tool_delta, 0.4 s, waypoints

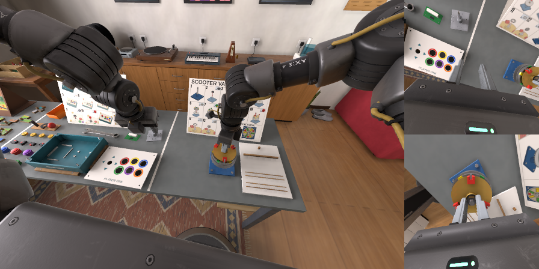R 97 453 334, 0 100 -1, 41 0 91, 20. L -193 358 342, -1 94 34, 100 0 1, 36. Base. Camera 591, 0 75 67, 100 0 0

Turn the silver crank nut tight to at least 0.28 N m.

R500501501501500604480 L500500500 B500500500
